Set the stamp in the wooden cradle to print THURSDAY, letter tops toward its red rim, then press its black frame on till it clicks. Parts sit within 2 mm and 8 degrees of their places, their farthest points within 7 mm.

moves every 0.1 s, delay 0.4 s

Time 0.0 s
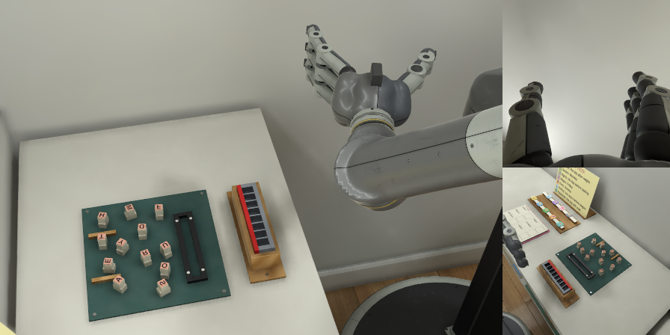C546 R540665469509507599400500509152t500408676i530590678m500590678r470590678e591589362

hold
Ri500503499r500503499
Ri500513494r500513494
Ri500520490r500520490
Ri500528483r500528483
Ri500522485r500522485
Ri500512491r500512491
Ri500506495r500506495
Ri500503497r500503497
Rt500501500m500499500
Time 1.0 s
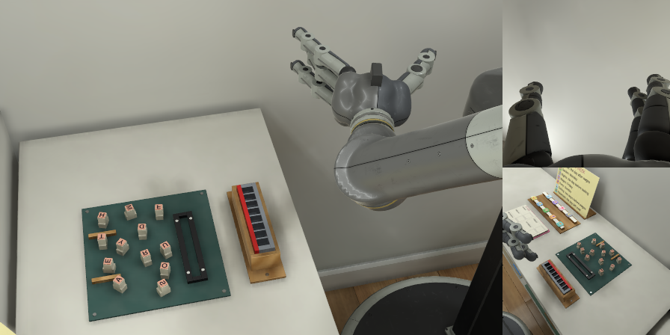C546 R540665469509507599400500509152t500407676i530620661m500590678r470620661e591589362

R495502499498502500500t500509500i500502498m500491500r500502498
R487505497495504501500t500512500m500488500
R474510494491508502500t500511499m500489499
R463515491487512503500t500509499m500490499
R454518489484515504500t500508500m500489500
R449520488483516505500t500507500m500488500
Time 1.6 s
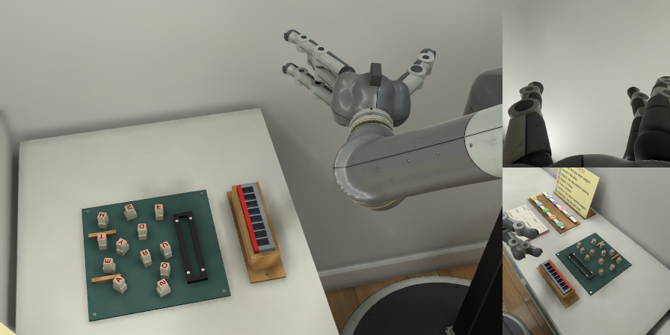C546 R539666469511509599401500511149t500412677i530621660m500584679r470621660e588588363

R448521488482516507500t500507500m500488500
R448521488482517509500t500507500m500488500
R448521489483517510500t500507500m500488500
R448522489483516511500t500508500m500488500
R449522488484516513500t500509500m500488500
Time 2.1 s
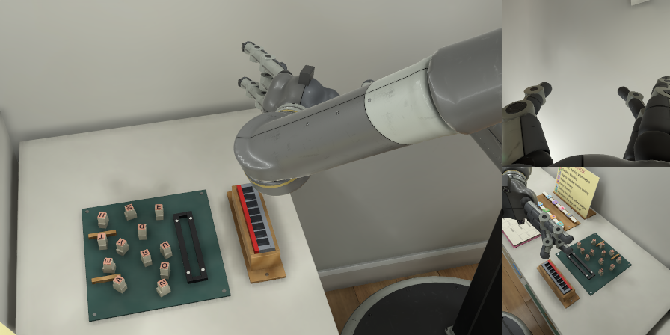C546 R516676462534536587407500537117t500426676i530622660m500566678r470622660e560588376

R450521488485517514500t500509500m500488500
R450522488486517515500t500510500m500488500
R450523488486517516500t500510500m500488500
R450523488487517517500t500510500m500488500
R451523488489517517500t500509500m500488500
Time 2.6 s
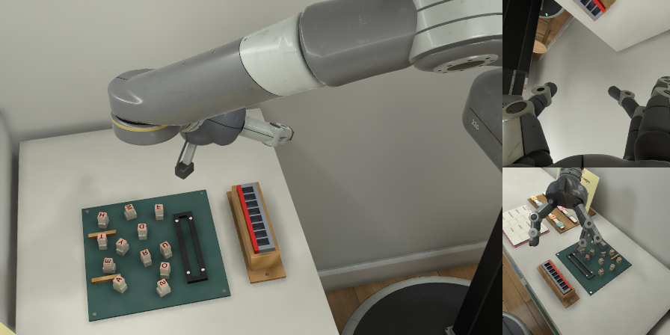C546 R488688454547567557424498565089t500436676i530622660m500548678r470622660e536595394

R451523487490517518500t500511500m500488500
R452525486491517519500t500512500m500489500
R453526487492516519500t500512500m500495500
R454529487494516519500t500512500m500496500
R457531487495515518500t500513499
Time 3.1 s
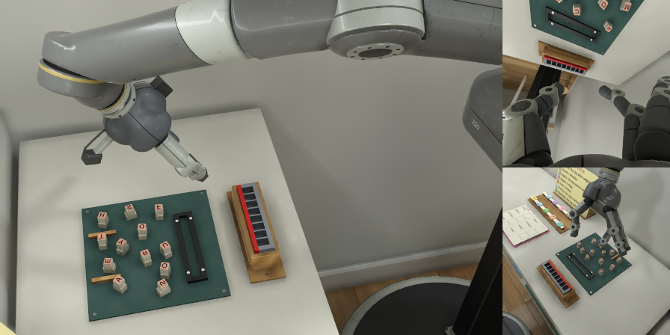C546 R460701447538589525449497586058t500449676i530622660m500530678r470622660e523605410

R461534488496514517500t500513499m500498500e494521499
R470533490498511514500t500506500
R481531493499507510500t500509498i500501499m500485495r500501499
R489525496499504506500t500504500i500503497m500499500r500503497
R496519499500502503500t500505500m500502501
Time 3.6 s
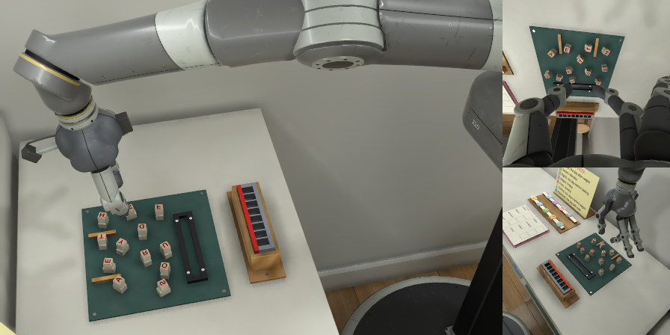C546 R434717439512599506478497598032t500466676i530622660m500522678r470622660e517617415

R500511499t500509498i500502498m500492497r500502498
R501504498t500502501i500505496m500504501r500505496
Rt500500501m500504501
R500501501t500498501i500504496r500504496
Ri500501499r500501499
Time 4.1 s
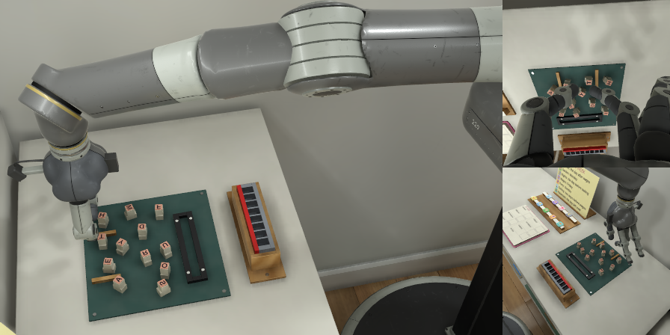C546 R426730437500600504488496599020t500475676i530621660m500518678r470621660e515624415

hold
hold
R502504502
R503510504
R503514506
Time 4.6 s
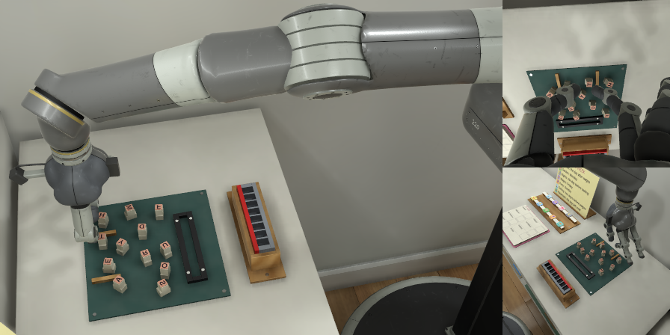C546 R426731437500600504488496599020t500477676i530625657m500520678r470625657e515624415

R503514506
R502515505
R501515503500499500500
R501513501
R501509500
R500504500
